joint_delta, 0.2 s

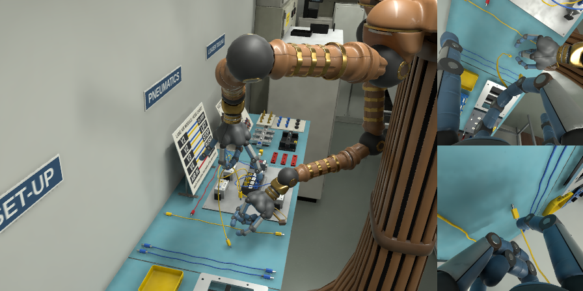R joints 1 -14 -39 95 -11 -36 6, 497 164 68, 60 44 -67, 57 35 74, 0, tips 0 29 136, 30 0 179, 0 -24 91, -30 0 179. L joints 47 100 -118 126 -98 61 -28, 527 195 355, 0 0 -100, -29 -96 0, 0, tips 0 7 164, 124 0 174, 0 -7 163, -116 0 177. Torso joints 655. Base. Camera 253 1447 1071, 22 -87 -44, -97 -26 2

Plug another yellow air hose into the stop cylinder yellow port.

R507528463454495519556500t500508482i500500500m500502512r501500500 L515507499522495499507500t500479479i506500496m500531468r500500500 B500500500
